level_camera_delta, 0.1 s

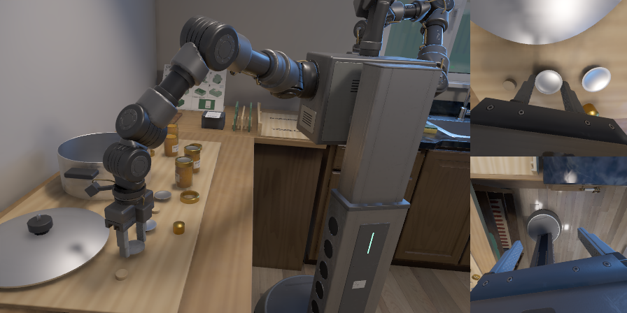R 530 173 1373, 0 100 0, 98 0 19, 110. L -206 475 598, 0 100 0, 35 0 94, 51. Base. Camera 508, 2 37 93, 100 -7 0

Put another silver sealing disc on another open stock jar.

R500500500 L500495500500500500489
